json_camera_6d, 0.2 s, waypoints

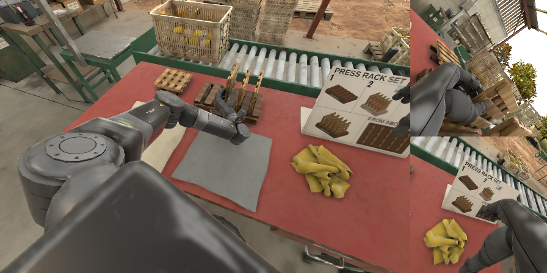R 397 -49 317, 1 57 82, 60 -66 45, 96, tips 15 -12 123, 21 106 124, 4 106 125, -13 107 122, -28 104 102. L 103 -210 722, 33 -84 44, 94 31 -12, 9, tips 15 -34 124, 20 -59 126, 3 -58 124, -13 -57 121, -28 -56 109. Base. Head 37 54. Camera 1419, -1 -57 -82
{"right": {"position": [0.397, -0.049, 0.317], "rotation": [-0.796, -0.491, 0.353, 0.605, -0.656, 0.451], "gripper": 0.096, "thumb": [0.015, -0.012, 0.123], "index": [0.021, 0.106, 0.124], "middle": [0.004, 0.106, 0.125], "ring": [-0.013, 0.107, 0.122], "little": [-0.028, 0.104, 0.102]}, "left": {"position": [0.103, -0.210, 0.722], "rotation": [0.032, -0.453, -0.891, 0.944, 0.307, -0.122], "gripper": 0.009, "thumb": [0.015, -0.034, 0.124], "index": [0.020, -0.059, 0.126], "middle": [0.003, -0.058, 0.124], "ring": [-0.013, -0.057, 0.121], "little": [-0.028, -0.056, 0.109]}, "base": [0.000, 0.000, 0.000], "head": [0.650, 0.948]}

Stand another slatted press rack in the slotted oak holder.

{"right": {"position": [0.397, -0.049, 0.317], "rotation": [-0.796, -0.491, 0.353, 0.605, -0.657, 0.451], "gripper": 0.096, "thumb": [0.015, -0.012, 0.123], "index": [0.021, 0.106, 0.124], "middle": [0.004, 0.106, 0.125], "ring": [-0.013, 0.107, 0.122], "little": [-0.028, 0.104, 0.102]}, "left": {"position": [0.103, -0.206, 0.726], "rotation": [0.033, -0.446, -0.895, 0.944, 0.308, -0.119], "gripper": 0.000, "thumb": [0.018, -0.075, 0.101], "index": [0.020, -0.034, 0.114], "middle": [0.004, -0.050, 0.121], "ring": [-0.012, -0.053, 0.119], "little": [-0.028, -0.054, 0.109]}, "base": [0.000, 0.000, 0.000], "head": [0.650, 0.948]}
